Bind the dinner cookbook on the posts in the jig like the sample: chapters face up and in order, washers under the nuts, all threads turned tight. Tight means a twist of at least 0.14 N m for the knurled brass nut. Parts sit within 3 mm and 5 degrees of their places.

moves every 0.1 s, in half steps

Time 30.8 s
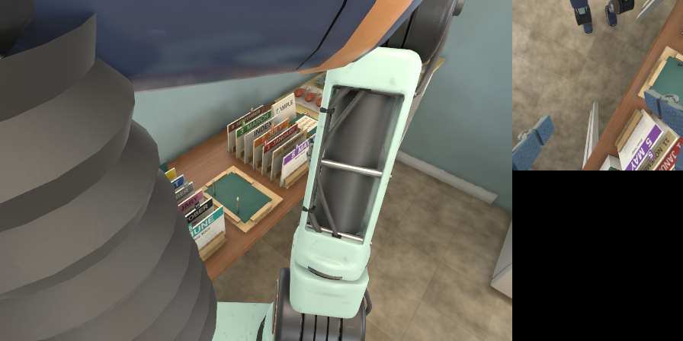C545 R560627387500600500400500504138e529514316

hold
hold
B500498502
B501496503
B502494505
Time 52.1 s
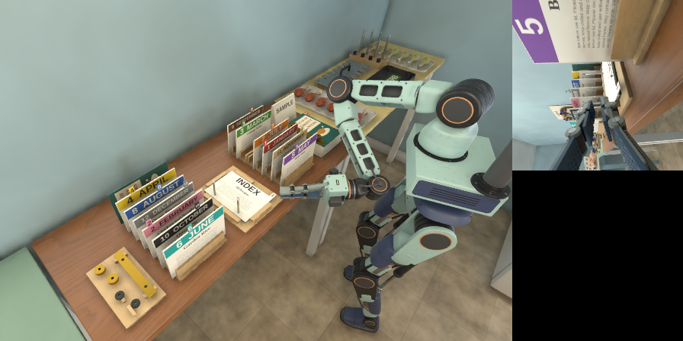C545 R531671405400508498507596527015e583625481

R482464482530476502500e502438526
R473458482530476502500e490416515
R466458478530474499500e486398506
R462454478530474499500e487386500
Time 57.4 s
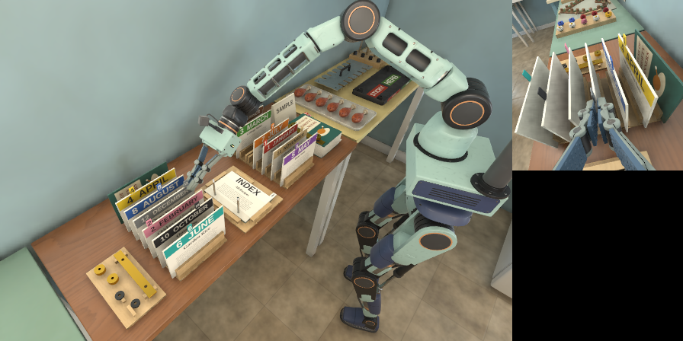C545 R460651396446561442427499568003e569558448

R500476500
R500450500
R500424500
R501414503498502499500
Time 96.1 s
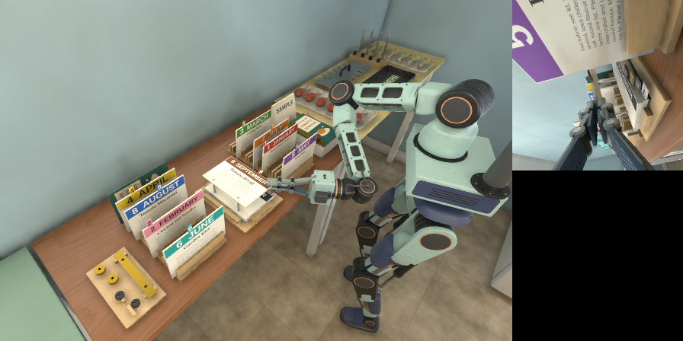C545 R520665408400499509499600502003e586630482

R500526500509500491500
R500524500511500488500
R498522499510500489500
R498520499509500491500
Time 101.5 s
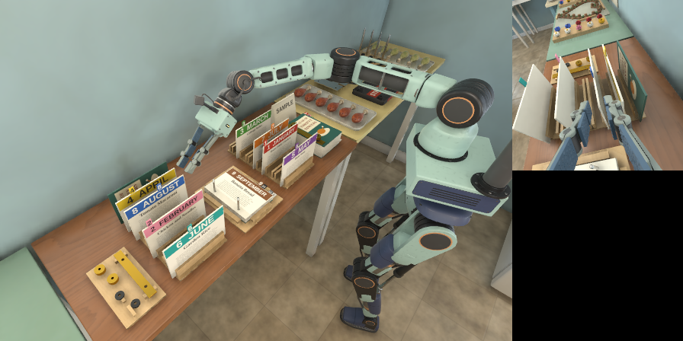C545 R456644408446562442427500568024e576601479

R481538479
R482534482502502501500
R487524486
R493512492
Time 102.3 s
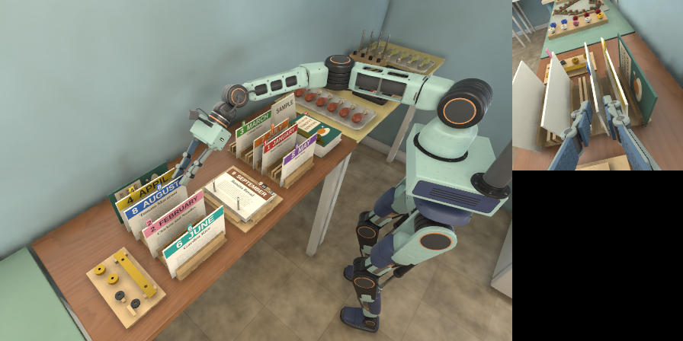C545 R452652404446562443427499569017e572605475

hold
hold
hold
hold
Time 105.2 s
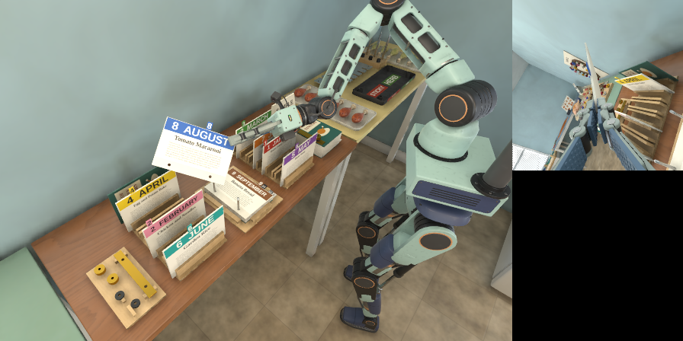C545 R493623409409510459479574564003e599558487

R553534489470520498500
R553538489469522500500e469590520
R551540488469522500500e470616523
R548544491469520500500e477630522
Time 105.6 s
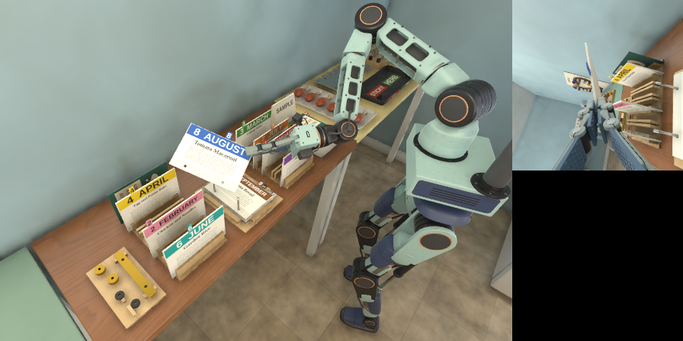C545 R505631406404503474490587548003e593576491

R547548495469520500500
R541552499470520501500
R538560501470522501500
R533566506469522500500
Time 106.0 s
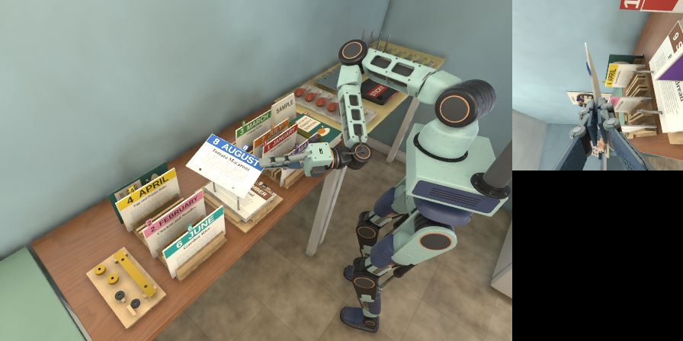C545 R514643406401499489496596528003e589604492

R529570508469522500500
R522566509470520501500
R516558508471520499500e501586471
R508544506479514498500e496552473
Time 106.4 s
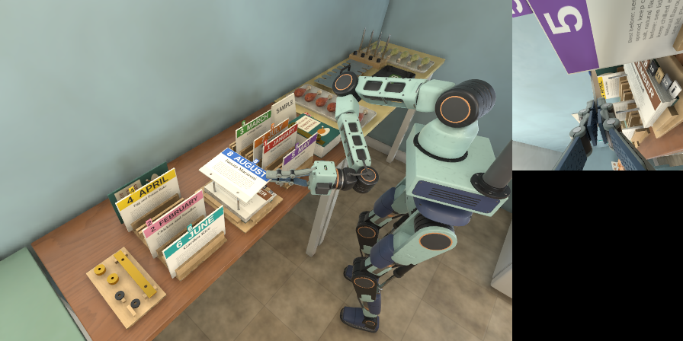C545 R519657408400499505499600506003e589627486

R504528502489508499500e495526484
R502514501
R500506500
R500502500
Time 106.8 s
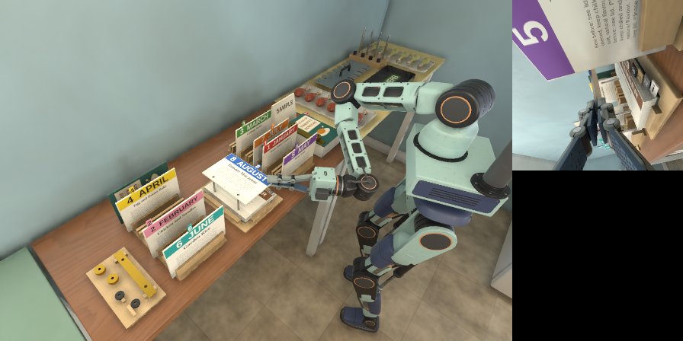C545 R520661408400499509499600501003e588631484

R500500500499500502500
hold
hold
R498504499
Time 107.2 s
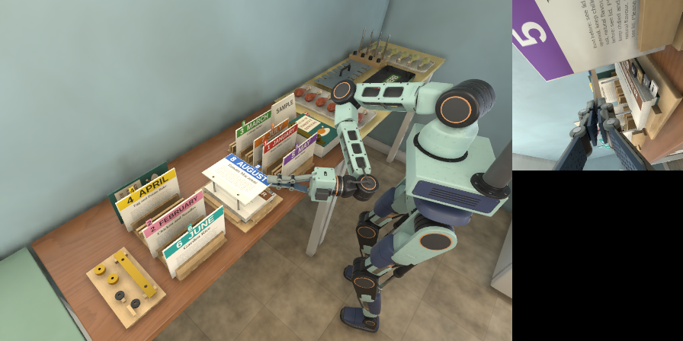C545 R520661408400499509499600500003e588631484

R498508499
R500516500
R500520500
R500522500505500496500
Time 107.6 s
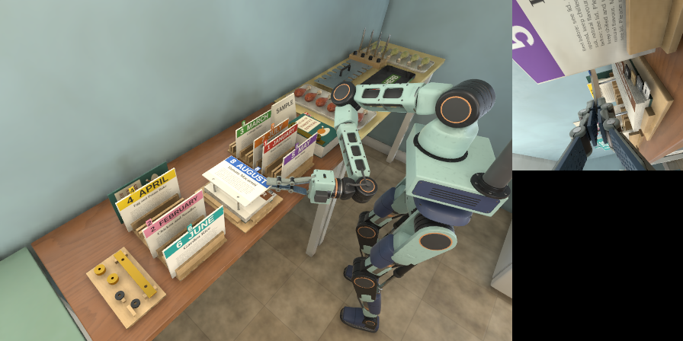C545 R520664408400499509499600500003e588633483

R501522498512500490500
R501522498513500489500
R500520500510500489500
R498516499509500491500
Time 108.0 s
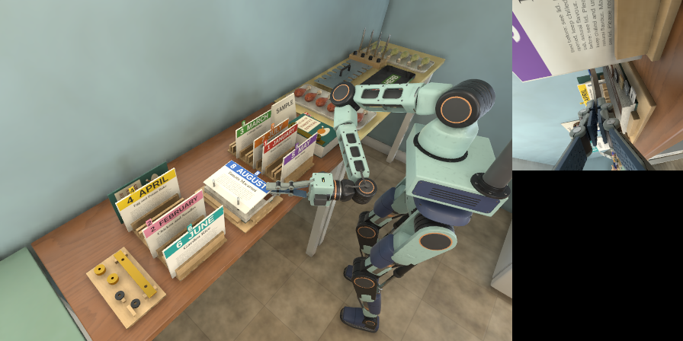C545 R520669408401506509506599508003e588632483

R498514499508500493510
R500510500505500496507
hold
hold
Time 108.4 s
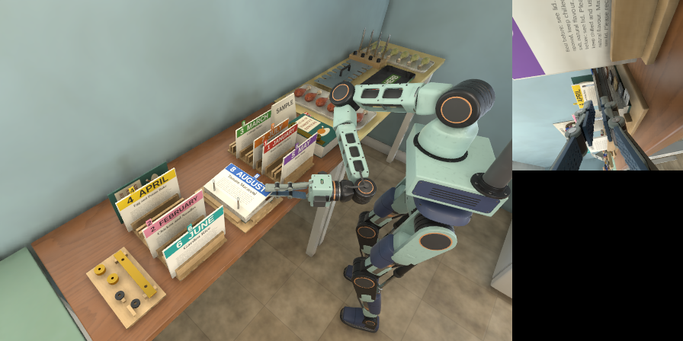C545 R519671408401509509510599512013e587632482

hold
hold
R519498498
R539496495
R546490494504498500500
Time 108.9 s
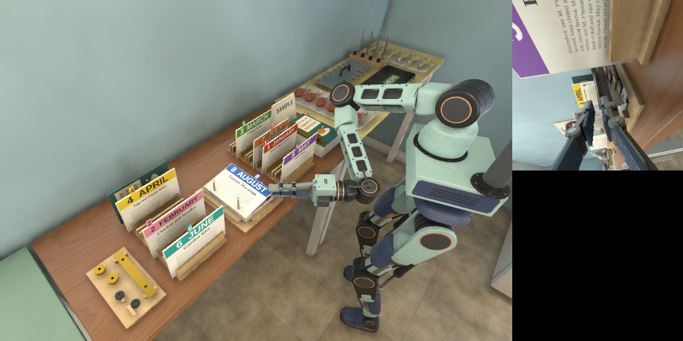C545 R523671408401509509510599512013e588633482

R538486492509494500500
R514472489517486502500
R489460487524480501511
R466448487529476501500
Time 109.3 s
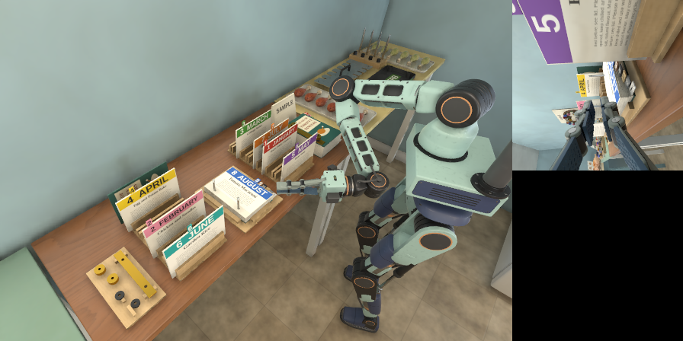C545 R527665405400508501508597524014e586624484

R453440487531476500500
R445434489531476500500e487366511
R446432492529474501500
R452432498529474501500
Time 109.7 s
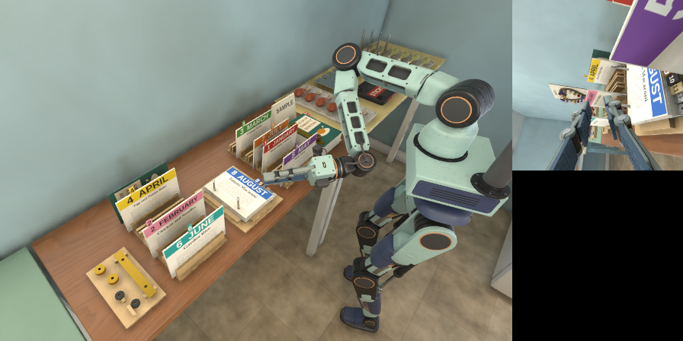C545 R516651403402509484500588547024e583597487

R461432507530476499500
R472434519530476499500
R487442534529474501500
R505454552529474501500
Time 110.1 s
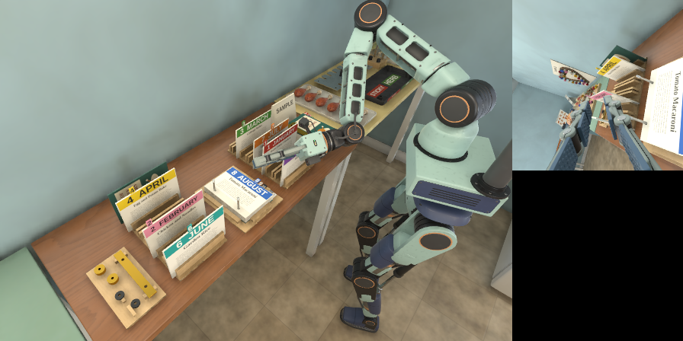C545 R510637407406514469490576564024e594566488

R516466565529476501500
R529478576529476501500e613432520
R535484585530474502500e620452524
R540490593530474502500e620468521
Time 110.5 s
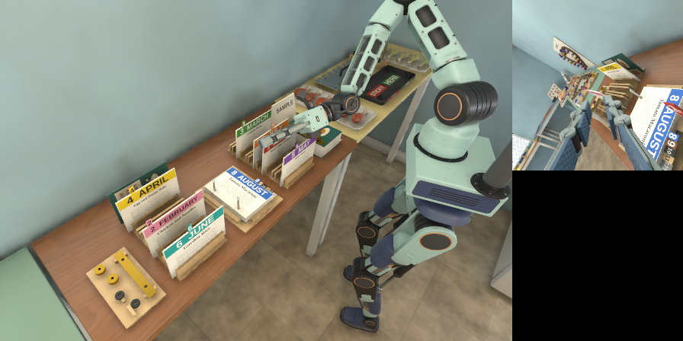C545 R515632423413521456476560576024e618550492

R543494596530476502500e607474510
R543498599530476502500e578464489
R543500599530476502500e546452472
R547502596530474499500e523452465
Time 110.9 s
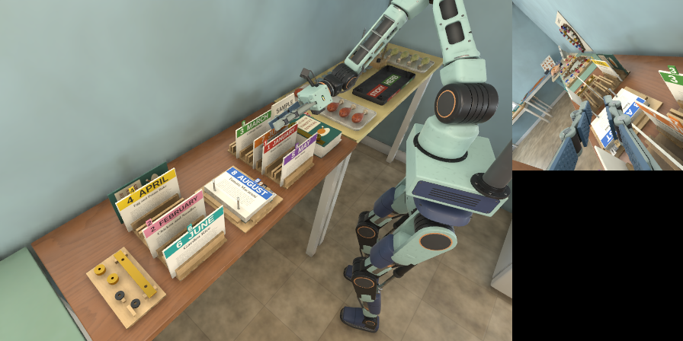C545 R524631445421532448462541583024e636542490

R548502595530474499500
R546506594530474499500
R544508588529474501500
R541510582529472501500
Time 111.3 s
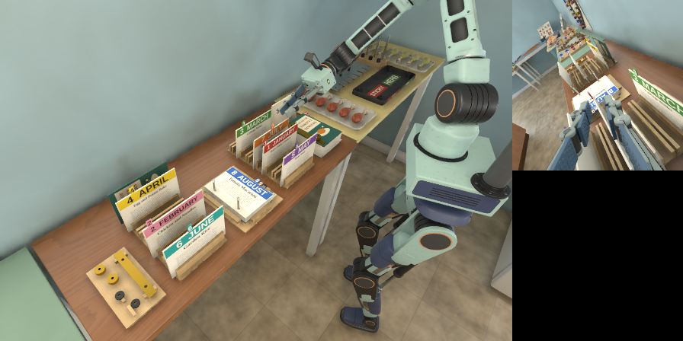C545 R535632466431545443447523582024e637535484

R537516577529472501500
R529524567529474501500
R522532554529476501500
R511536535522480500500
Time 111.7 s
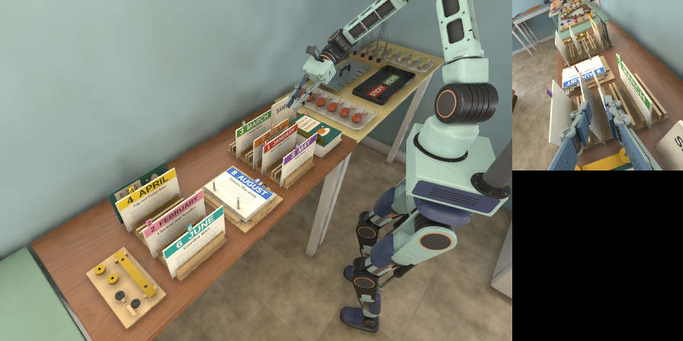C545 R542637481442557442432505573024e635537485

R502534519516486499500
R499524506509492500500
R499510502504496500500
R500504500
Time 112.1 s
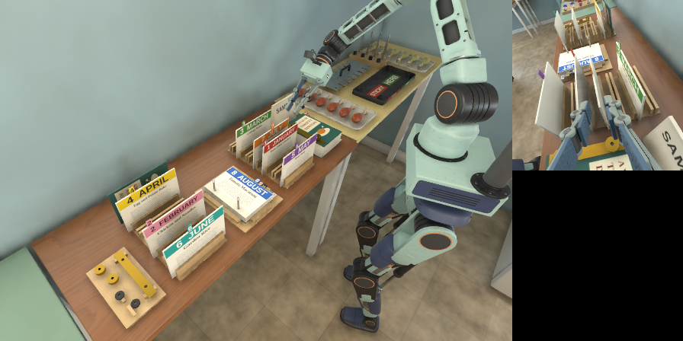C545 R542642484446562442427500568024e632539487

hold
hold
hold
R495508493
R489520487
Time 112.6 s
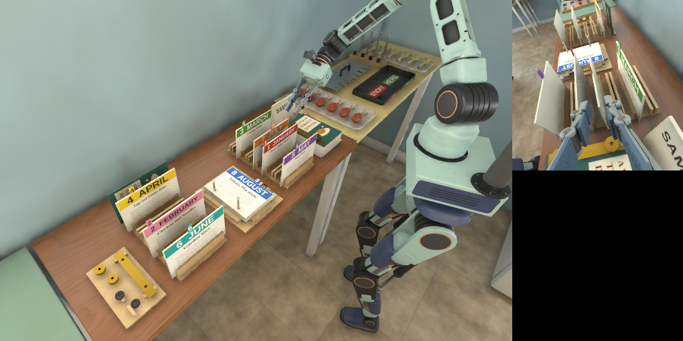C545 R542643484447562442427500568024e632540487

R482532482e494518515
R481536479
R485532481
R487524486502502501500
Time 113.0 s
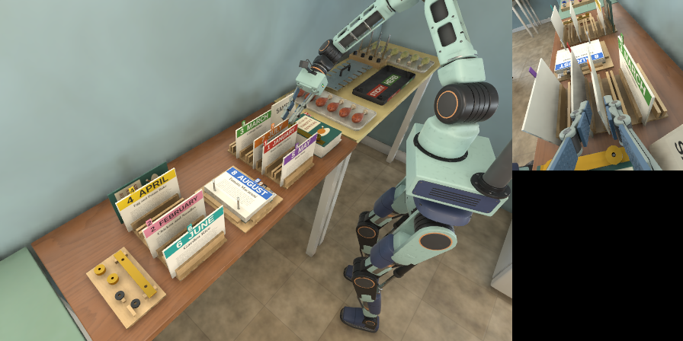C545 R538650479447562442427500568024e629544491

R493514492
hold
hold
R500500500500500500476
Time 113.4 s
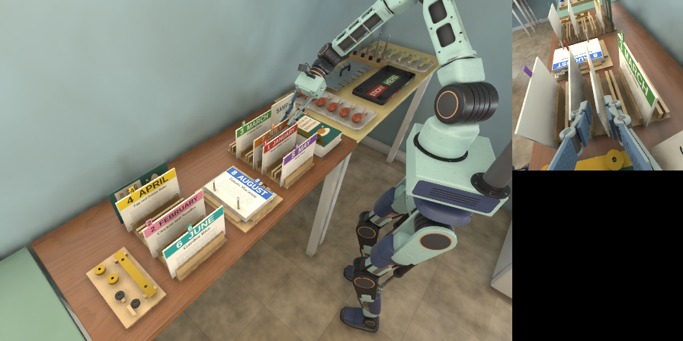C545 R537652478446562443427499568024e629545491

R500500500
hold
hold
hold
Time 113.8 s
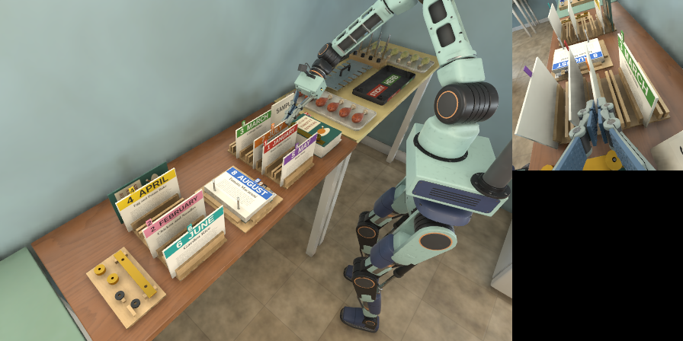C545 R537652478446562443427499568003e629545491

hold
hold
hold
R500476500
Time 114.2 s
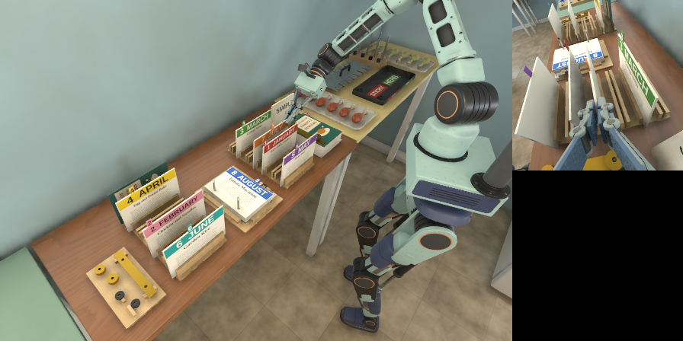C545 R537651478446562443427499568003e629545491

R500448500
R498426499
R495416497497500501500
R486420493488506501500
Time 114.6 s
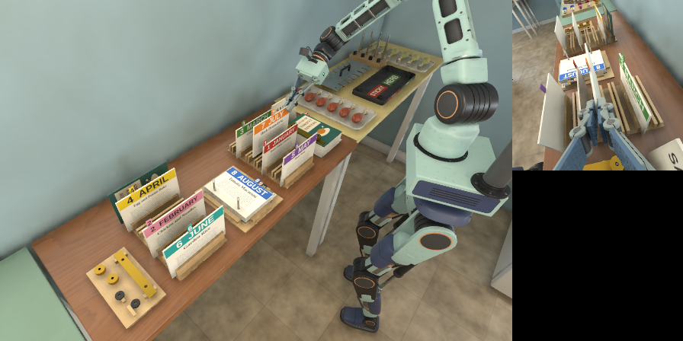C545 R536635478446562443428500569003e630536484

R476428485480514499500
R465436477473518500500
R458442472470520501500
R454452467468522501500e505502503
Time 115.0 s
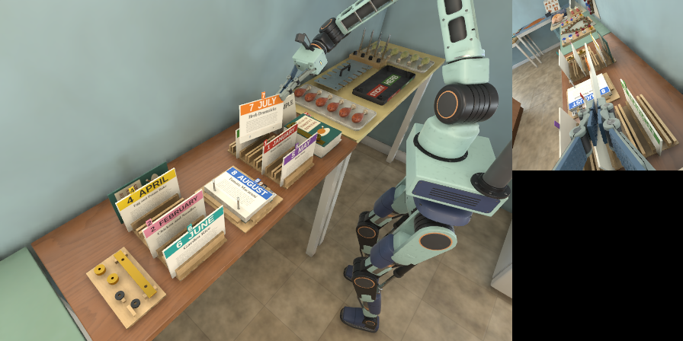C545 R528622473438551440438515577003e631532480

R453456464468522501500e504504505
R453462460469522500500e501502503
R454468454469522500500
R460478448469522500500
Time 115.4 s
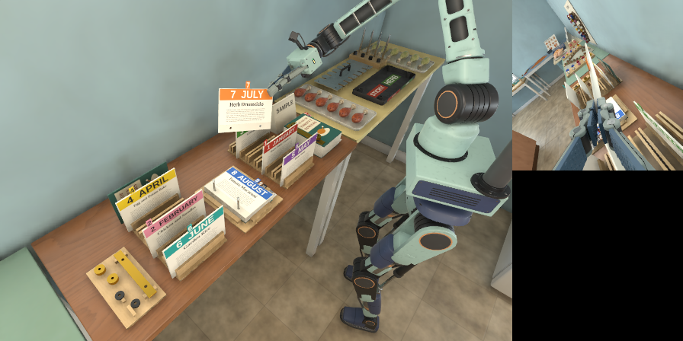C545 R518614463428537441451534580003e631532480

R466486444469522500500
R471498438470520502500
R477506432470520502500
R481514427469522500500
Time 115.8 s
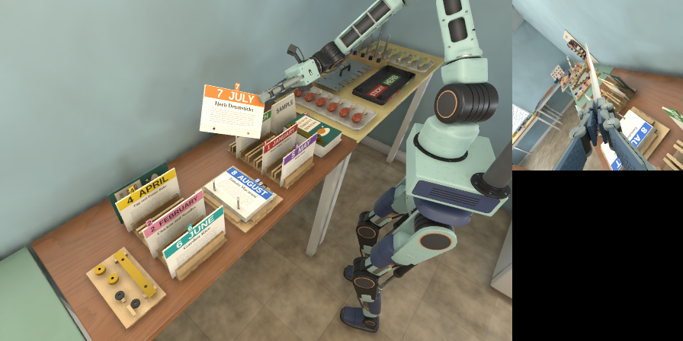C545 R512614449419523447464552577003e631536484

R485520425470520498500
R488524424469520500500
R489528422469520500500
R489530422469520500500
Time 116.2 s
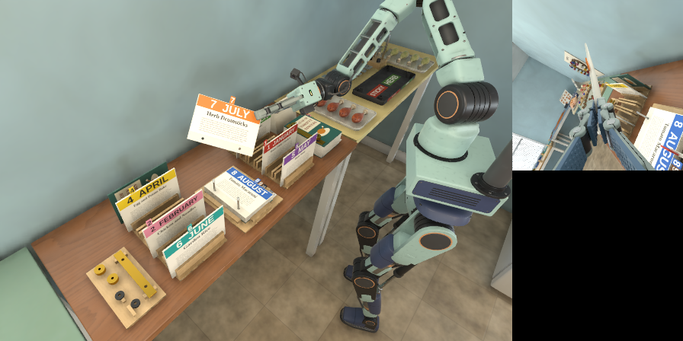C545 R509619432411512456476570567003e625545491

R490532423470520498500
R493534427470522498500
R495536432470522498500
R499540436469522500500
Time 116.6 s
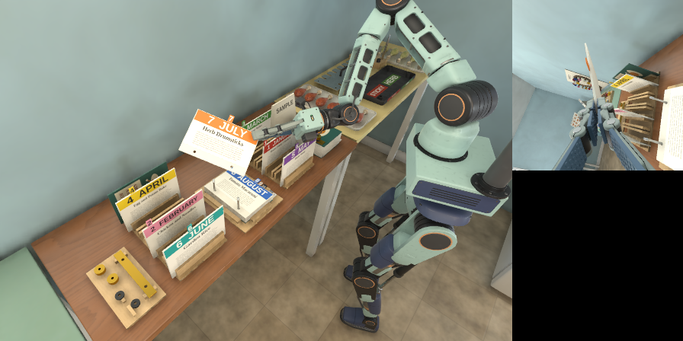C545 R508627417405504469487584553003e606559492

R503542441469520500500
R512548450469520500500
R520552461469520500500
R530558477469520500500
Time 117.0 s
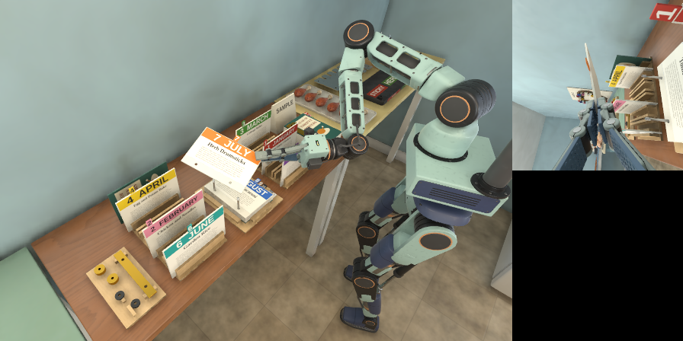C545 R511638407401499485494594533003e588585490

R534564491469520500500
R536570500469522500500
R531576505469522500500
R523570507471520499500
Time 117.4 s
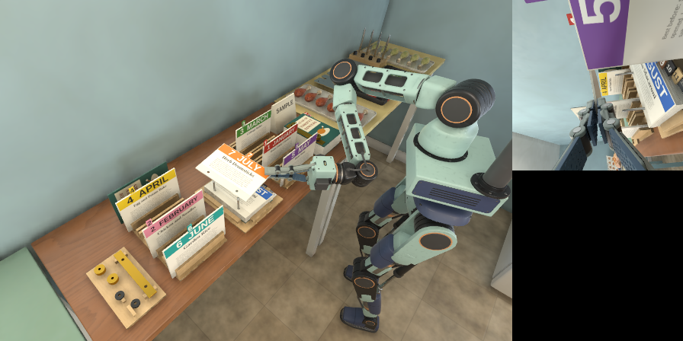C545 R518653407400498501498599511003e584613486

R516560508474518498500
R509542505483512498500
R504524502493506501500
R500510500
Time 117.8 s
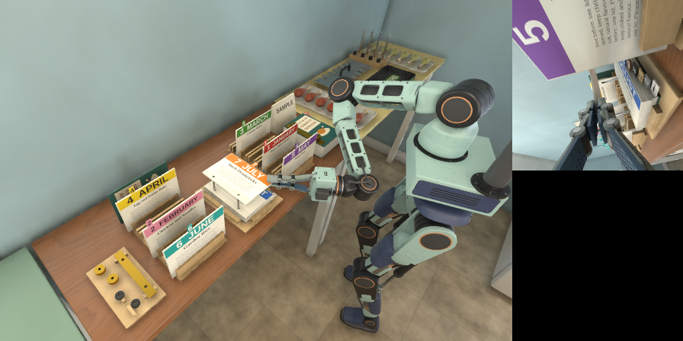C545 R520661408400499509499600501003e585627482

R499504502
hold
hold
hold
R498502499
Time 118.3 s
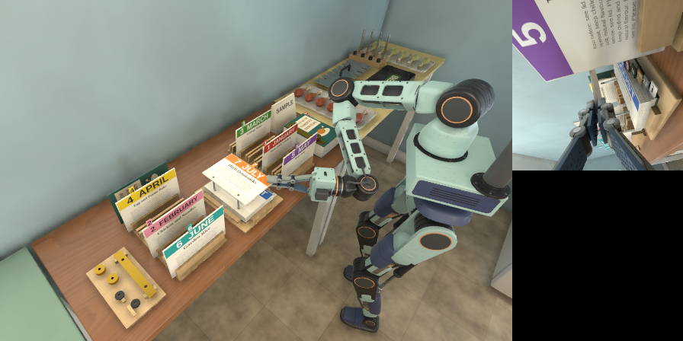C545 R520661408400499509499600501003e585628482

R497508501
R500514500
R500520500501500498500
R500524500506500492500
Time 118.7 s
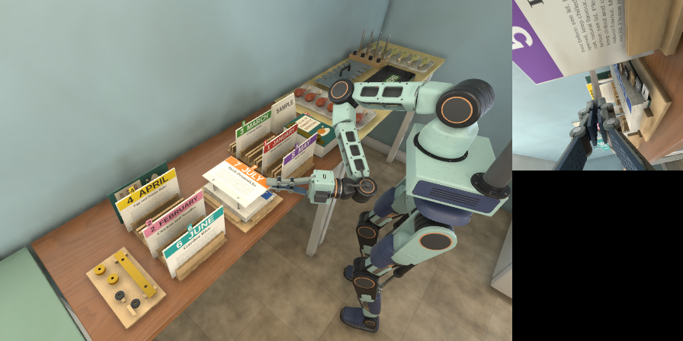C545 R519665409400500509500600502003e585629482

R500526500514500487500
R499524497516500486500
R499520497513500489510
R500512500506500492507
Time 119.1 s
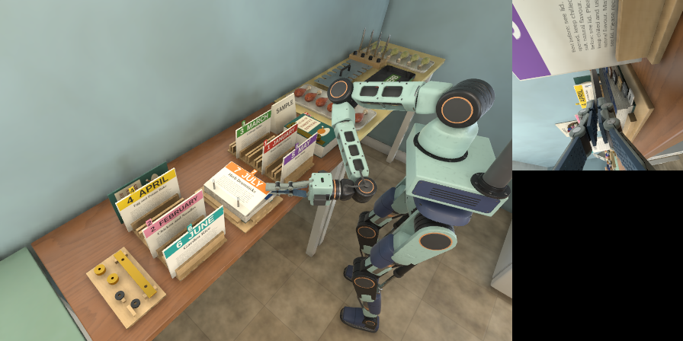C545 R519670408401509510510599511008e584628481

R500504500
hold
hold
hold
R519498498
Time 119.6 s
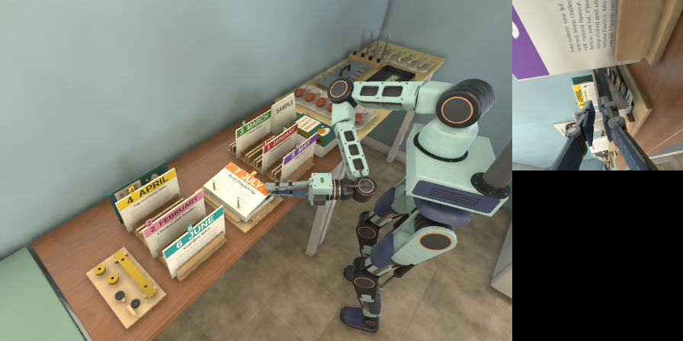C545 R520670408401509510510599512013e584628481

R540496496502500501500
R550494494504498500500
R551494493509494500500
R537490490517486502500e509492514
